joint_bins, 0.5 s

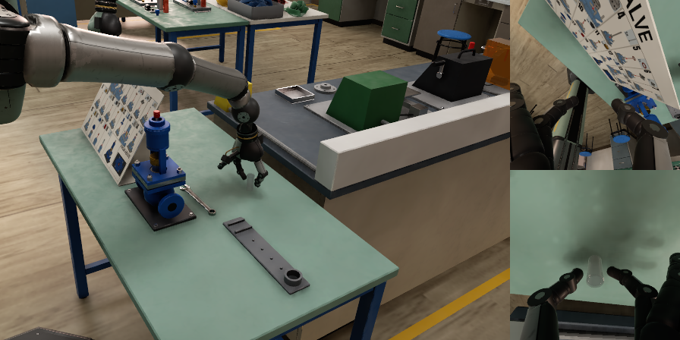R joints 78 -8 -128 26 -51 19 34, 707 -52 40, 17 3 -98, -25 97 -1, 35, tips 0 -27 145, 23 103 129, 0 26 146, -23 103 129. L joints 132 61 -130 118 -77 30 -83, 414 311 311, -18 -18 -97, 71 -71 0, 50, tips 0 34 145, 23 -103 129, 0 -33 147, -23 -103 129. Torso joints 790. Base. Camera -9 -1039 778, 51 70 -50, 83 -56 7

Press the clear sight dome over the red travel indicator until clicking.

128 128 128 128 128 128 128 38 128 132 128 128 128 128 128 124 128 128 128 128 128 128 128 128 128 128 128 99 128 128 128 128 128 128 128 128 128 128 128 128 128 128 128 128
